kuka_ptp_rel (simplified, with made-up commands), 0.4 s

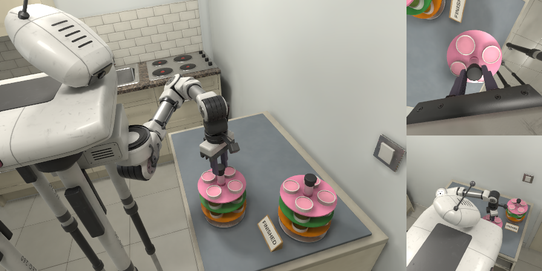R joints -60 103 59 139 58 99 -28, 498 -64 239, 1 0 -100, -84 -54 0, 34. Torso joints 687. Base. Camera 363 -662 808, 13 81 -58, 97 -23 -11

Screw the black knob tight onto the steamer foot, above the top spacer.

PTP_REL {A1 0.19, A2 -0.47, A3 0.09, A4 -0.06, A5 0.26, A6 0.22, A7 45.48}
GRIP(0.0)
